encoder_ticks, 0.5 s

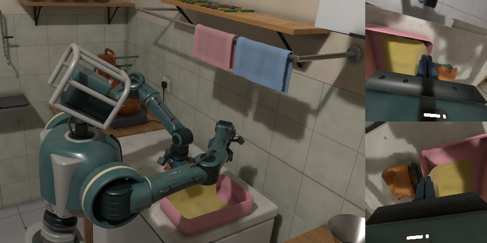R joints 92 0 -87 46 93 -78 -134, 611 38 147, 14 23 -96, 1 -97 -23, 2. L joints 121 7 -118 101 116 -78 80, 389 32 145, 0 23 -97, 0 97 23, 2. Torso joints 395. Base. Camera -289 -1035 927, 51 77 -39, 85 -52 8
3090,2053,1060,2573,3104,1158,518,2,3419,2129,707,3194,3371,1165,2958,2,395,0,0,2048

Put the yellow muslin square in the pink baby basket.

3059,2099,1066,2607,3102,1171,499,0,3382,2073,702,3146,3362,1171,2976,0,395,0,0,2048
